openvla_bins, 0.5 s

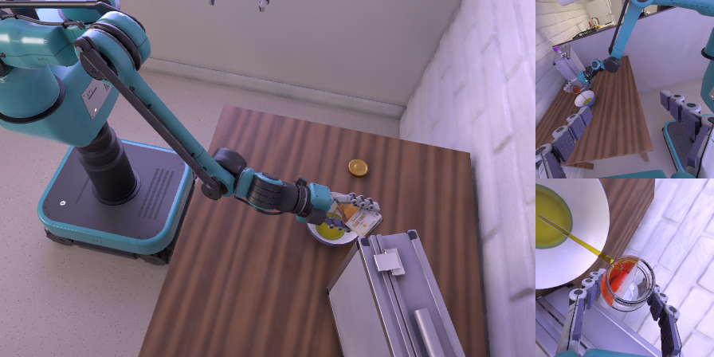R 223 90 972, 90 25 36, 43 -65 -62, 67. L -78 -422 1010, -17 98 -11, -98 -16 9, 116. Camera 1005, 7 -52 -85

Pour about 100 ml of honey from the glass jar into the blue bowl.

127 127 128 126 128 127 127 128 128 128 128 128 128 255
